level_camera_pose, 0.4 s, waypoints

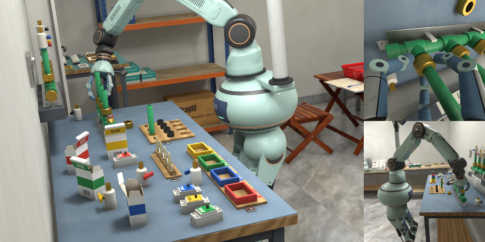R -365 477 1882, -10 86 -49, -17 -50 -85, 40, tips 0 -28 147, 24 13 147, -24 14 147. Base. Camera 574, -2 30 95, 100 8 0
R409619721490586451483450415040t500500500i500500500m500500500 B500500500

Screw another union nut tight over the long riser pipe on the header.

R409619720479586454465450421019t500524489i471484483m529483482
